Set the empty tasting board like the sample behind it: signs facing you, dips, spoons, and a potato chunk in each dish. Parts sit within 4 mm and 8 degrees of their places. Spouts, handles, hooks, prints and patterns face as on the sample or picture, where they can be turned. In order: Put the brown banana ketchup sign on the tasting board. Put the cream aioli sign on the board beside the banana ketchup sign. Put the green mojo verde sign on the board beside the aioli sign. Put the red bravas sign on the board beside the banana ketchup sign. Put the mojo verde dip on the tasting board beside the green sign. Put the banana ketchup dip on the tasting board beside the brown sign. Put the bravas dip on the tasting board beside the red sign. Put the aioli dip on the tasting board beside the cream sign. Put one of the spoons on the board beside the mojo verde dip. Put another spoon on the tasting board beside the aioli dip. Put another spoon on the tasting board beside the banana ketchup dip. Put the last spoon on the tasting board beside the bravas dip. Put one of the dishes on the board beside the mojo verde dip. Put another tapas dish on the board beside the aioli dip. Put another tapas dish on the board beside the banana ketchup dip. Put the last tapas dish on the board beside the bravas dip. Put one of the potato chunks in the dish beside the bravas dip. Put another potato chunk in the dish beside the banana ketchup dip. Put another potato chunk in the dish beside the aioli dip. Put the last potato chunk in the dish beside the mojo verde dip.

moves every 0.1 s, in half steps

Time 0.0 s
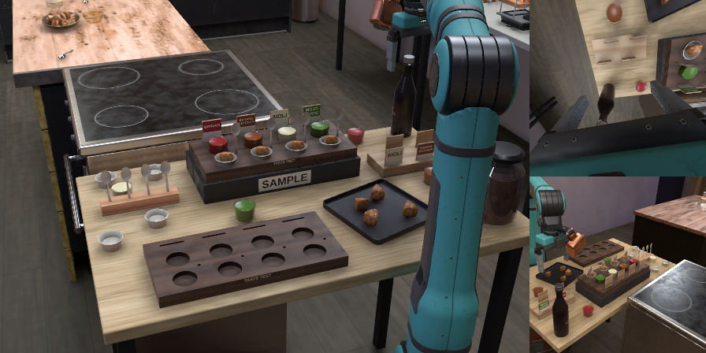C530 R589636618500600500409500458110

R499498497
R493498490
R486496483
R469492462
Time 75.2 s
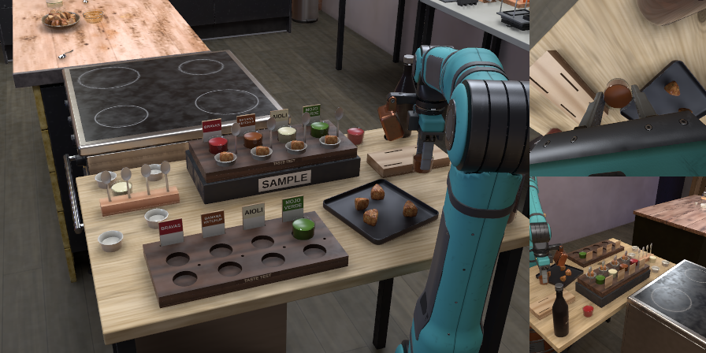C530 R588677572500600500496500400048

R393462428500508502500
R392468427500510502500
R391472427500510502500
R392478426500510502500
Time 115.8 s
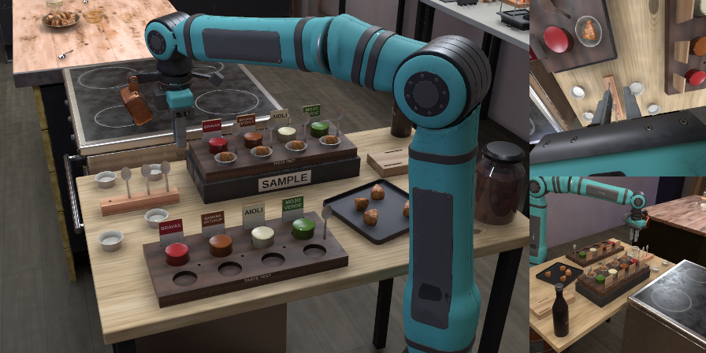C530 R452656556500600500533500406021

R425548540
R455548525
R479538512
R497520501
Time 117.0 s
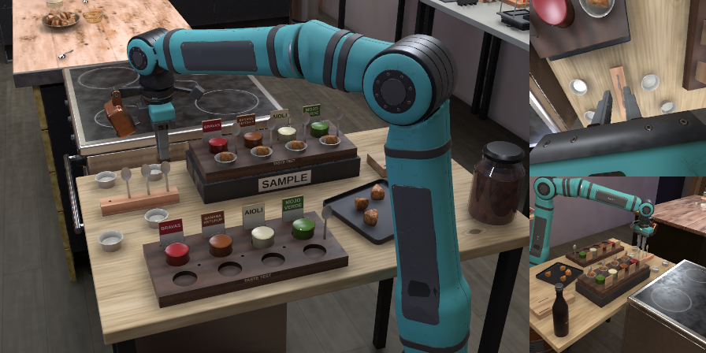C530 R444665560500600500533500406021

R504498499
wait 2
R503496499
R503498499
R503502499500502500500
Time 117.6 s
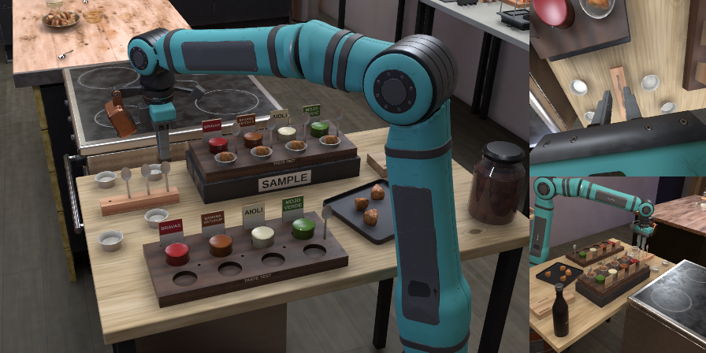C530 R444666560500600500533500406021

R503510499499504502500
R504522499499506502500
R504530499500506500500
R504536499
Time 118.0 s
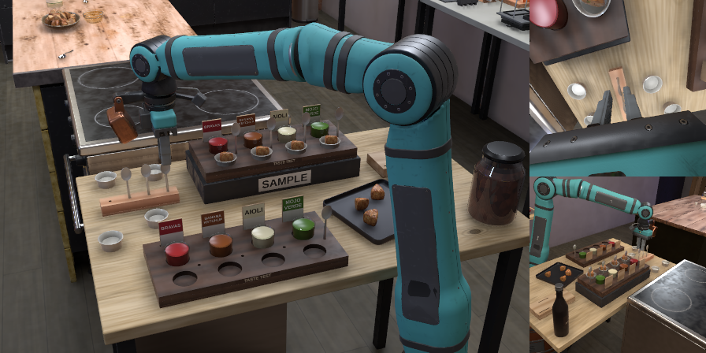C530 R445670560500600500530500404021

R502532501
R502524499
R502514499499500502497
R502506499
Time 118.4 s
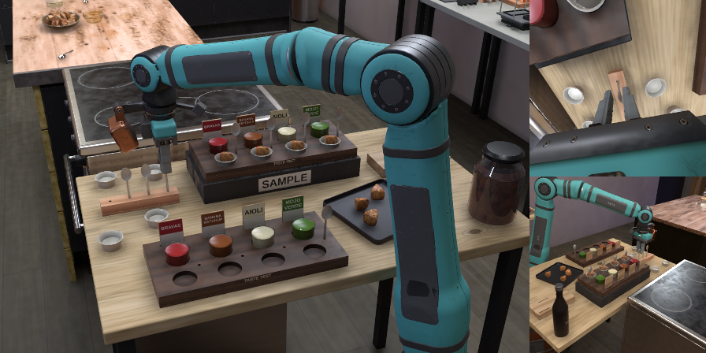C530 R445675560500600500529500404018

R502502501500500500497
hold
R502498499500500500497
R502496499
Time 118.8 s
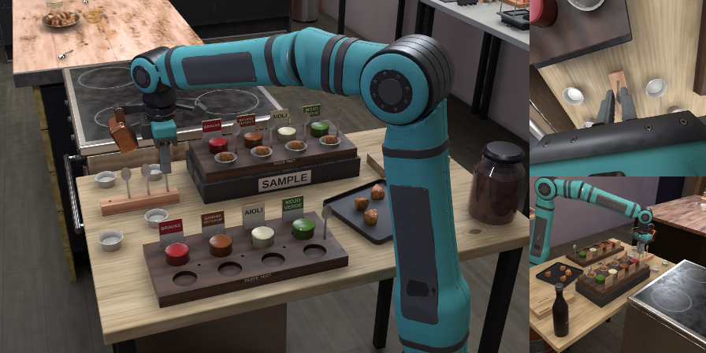C530 R444675560500600500529500404012

R502496499500500500497
hold
R502498499500500500497
R502496499
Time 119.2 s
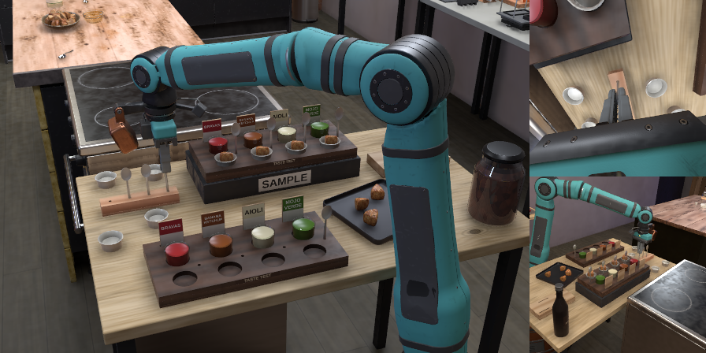C530 R444675560500600500529500404004

hold
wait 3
R502486499
R502474499
R502458499
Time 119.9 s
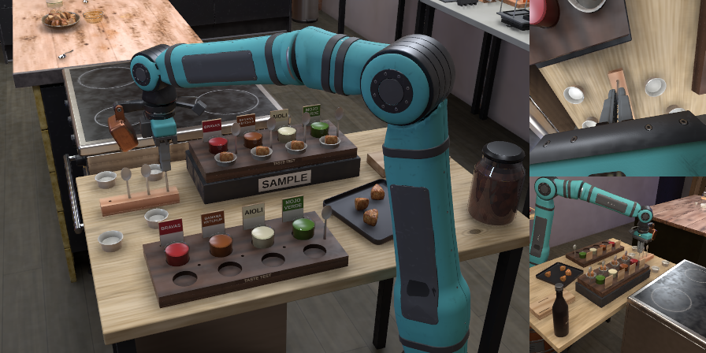C530 R444673560500600500529500404004

R502448499
R508434494
R517424486
R540424466
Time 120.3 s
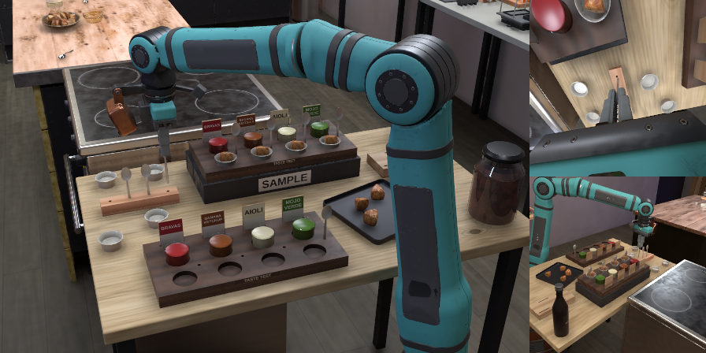C530 R445663560500600500529500404004

R562434448
R584450431500498500500
R592464424501498498500
R598476421501498498500
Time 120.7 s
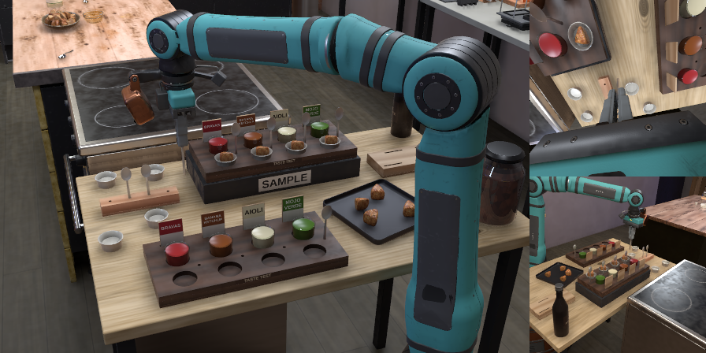C530 R458653549500600500530500405004

R597484419
R599488420501498498500
R598490418
R598492418
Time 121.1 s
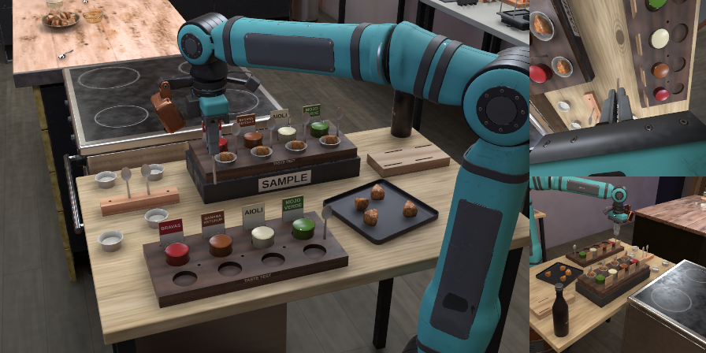C530 R476651534501600501531501405004

R598496419
R598502420499498497500
R598508420
R594516420
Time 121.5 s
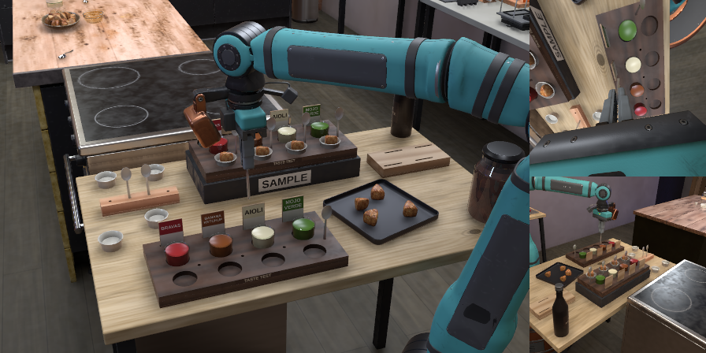C530 R493652519502600501532500405004

R589528423501498498500
R572546438
R553558457
R527556476
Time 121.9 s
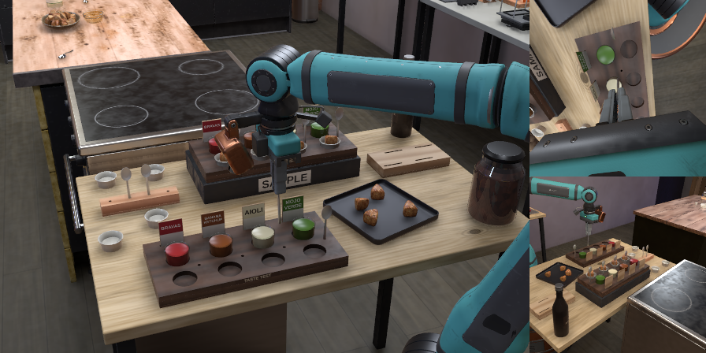C530 R507659508503600501533500406004

R513542488
R503522497
R501508498
hold
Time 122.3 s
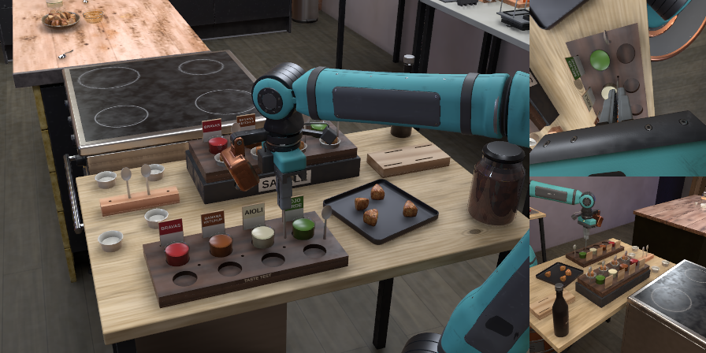C530 R509665506503600501533500406004

hold
hold
hold
R498498499
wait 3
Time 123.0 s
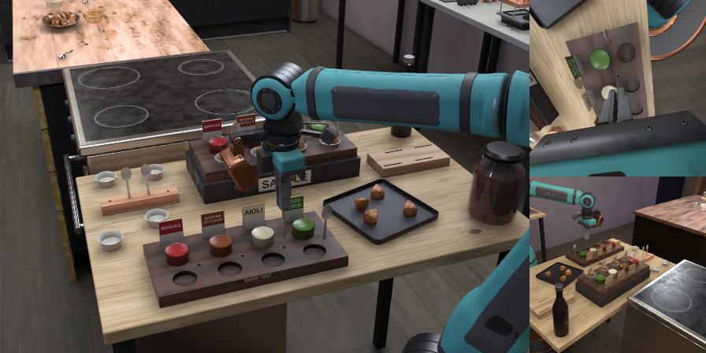C530 R508665506503600501533500406004

R501506498
R501514498
R501524498
R501532498
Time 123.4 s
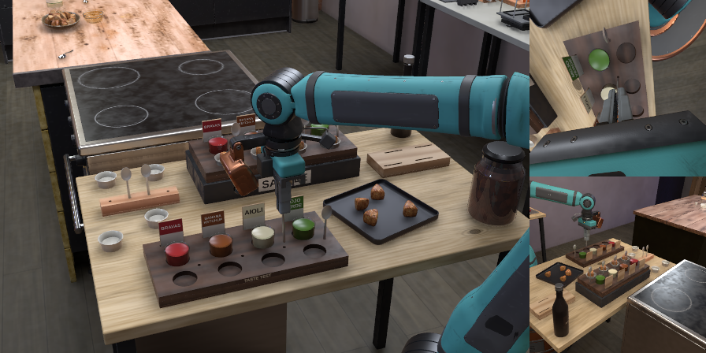C530 R508668506503600501533500406004

R501534498
R501532498
R501526498
R501522498
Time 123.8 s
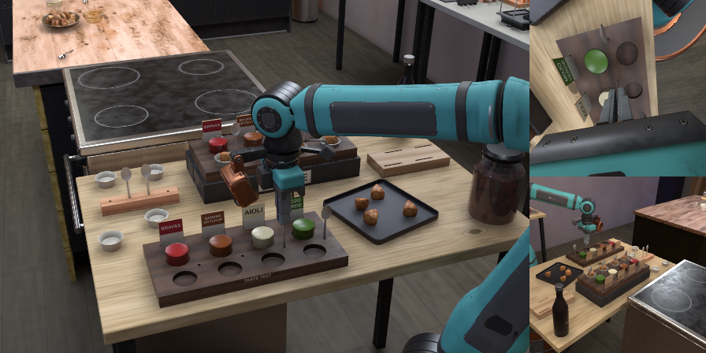C530 R508674506503600501533500406004

hold
hold
hold
R501500498500500500517
